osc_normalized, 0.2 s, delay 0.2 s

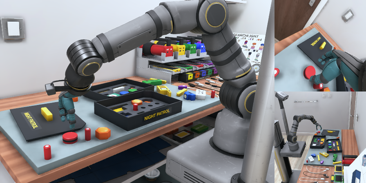R 348 399 81, 0 0 -100, 98 -19 0, 49, tips 12 9 105, 18 70 106, 3 70 106. Base. Camera -234 694 360, 70 -66 -29, -68 -73 4

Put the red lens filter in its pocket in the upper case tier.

[-0.001, -0.004, -0.077, 0.000, 0.000, 0.000, -0.22, 0.000, 0.000, 0.000, 0.000, 0.000, 0.000, 0.000, 0.000, 0.000, 0.000, 0.000, 0.000]
